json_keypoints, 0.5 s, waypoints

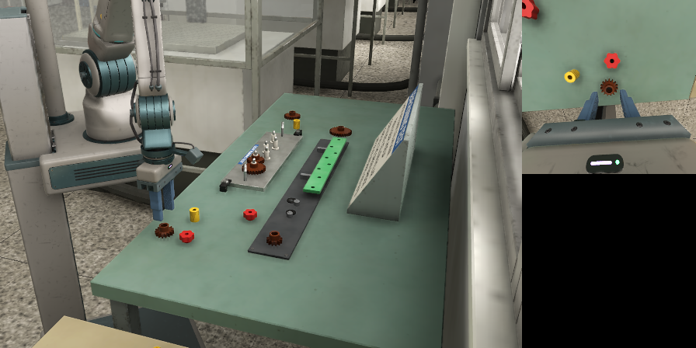R 106 -323 62, 0 1 -100, -66 -75 0, 40. Base. Camera -74 -1343 632, 33 84 -43, 93 -37 0
{"arm": {"points": [106.5, -324.0, 181.9, 126.1, -300.8, 62.1, 86.7, -345.6, 61.8]}, "base": [0.0, 0.0, 0.000]}

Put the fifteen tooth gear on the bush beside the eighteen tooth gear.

{"arm": {"points": [103.3, -322.1, 143.5, 122.9, -299.0, 23.6, 83.6, -343.8, 23.3]}, "base": [0.0, 0.0, 0.001]}
